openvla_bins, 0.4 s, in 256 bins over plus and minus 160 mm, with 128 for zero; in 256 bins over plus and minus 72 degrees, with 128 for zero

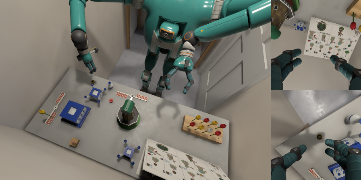R -294 -140 846, -8 49 87, 67 67 -32, 41, tips 0 -30 146, 12 28 146, -12 28 147. L 195 -7 620, -25 97 7, 97 24 5, 63, tips 0 41 145, 12 -40 147, -12 -40 147. Base. Camera 832, 3 -46 -89

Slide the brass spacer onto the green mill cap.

121 152 157 132 116 97 83 128 128 128 128 128 128 128 128 128 128 128 128 128 128 128 130 128 128 128 128 128 128 128 128 128 128 128 128
